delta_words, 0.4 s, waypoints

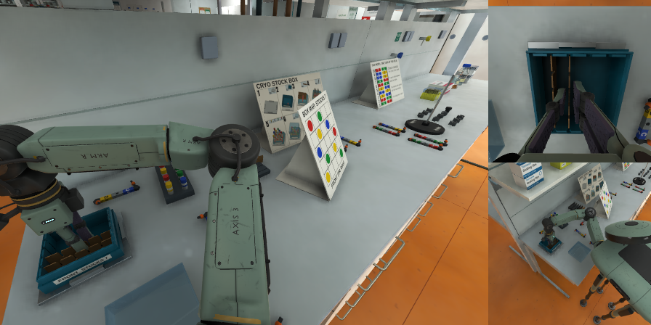R -377 407 258, 0 100 0, -58 0 81, 13. Base. Camera 452, 0 57 82, 100 0 0

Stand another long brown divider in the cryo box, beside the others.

R right 24 up 45 away 21 tipaway 0 open 3 B500500500
